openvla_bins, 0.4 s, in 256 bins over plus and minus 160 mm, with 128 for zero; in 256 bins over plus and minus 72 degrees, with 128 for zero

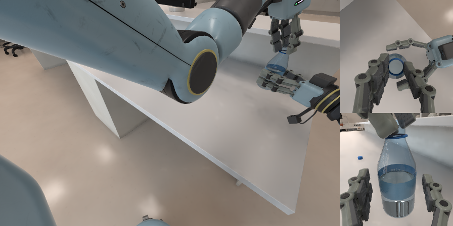R 329 -130 441, -40 -63 67, 91 -28 29, 76. L 329 -184 383, 52 59 62, 9 69 -72, 23. Camera 343, 0 -72 -69

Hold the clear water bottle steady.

127 127 129 128 128 128 186 128 128 128 128 128 128 36
